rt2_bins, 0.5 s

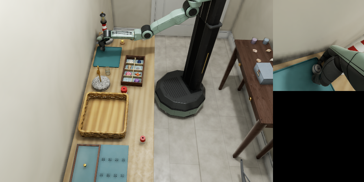R 797 -284 26, 0 0 -100, 21 -98 0, 27, tips 19 24 149, 20 88 150, 8 52 90, -13 48 79. Base. Camera 1041 1440 1522, -20 -59 -79, -94 33 0

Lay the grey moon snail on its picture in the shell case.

0 128 128 128 128 127 126 215 128 133 128 128 124 128 128 128 128 128 128 128 128 128 128
